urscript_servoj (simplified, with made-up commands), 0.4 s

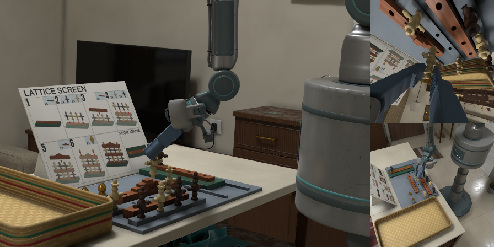R joints 11 61 123 -35 -48 -3, 567 0 1001, 62 31 -72, -44 90 1, 17. Torso joints 471. Base. Camera -258 1245 1329, 50 -85 -17, -86 -51 5
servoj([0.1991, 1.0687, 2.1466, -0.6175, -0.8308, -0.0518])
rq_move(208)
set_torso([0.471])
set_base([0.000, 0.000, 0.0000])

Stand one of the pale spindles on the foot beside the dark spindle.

servoj([0.1679, 0.9782, 2.1967, -0.3082, -0.8071, -0.0092])
rq_move(255)
set_base([0.000, 0.000, -0.0001])
